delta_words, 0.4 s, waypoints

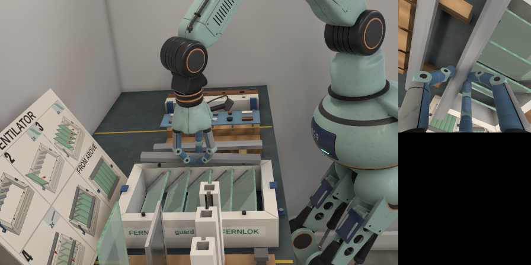R -44 491 888, 3 99 10, -15 10 -98, 19, tips 0 -28 146, 9 9 142, -7 10 143. Base. Camera 586, -4 43 90, 100 8 0

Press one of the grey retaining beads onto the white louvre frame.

R down 2 near 1 tipnear 1 cw 1 tipright 3 close 15t500528486i503483497m503478492 B500500500
